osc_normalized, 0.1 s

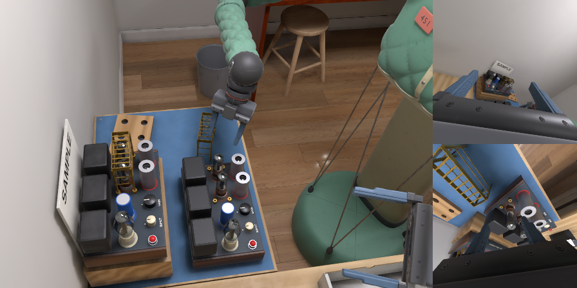R 684 -118 184, 33 17 -93, -66 75 -10, 66. L 735 368 519, 74 -66 -12, -58 -71 40, 110. Base. Camera 1064 509 1061, -31 -54 -78, -89 45 4

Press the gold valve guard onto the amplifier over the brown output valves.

[-0.008, -0.148, -0.030, 0.033, 0.029, 0.099, -0.21, 0.000, 0.002, -0.001, 0.000, 0.000, 0.000, -1.00, 0.000, 0.000, 0.000]
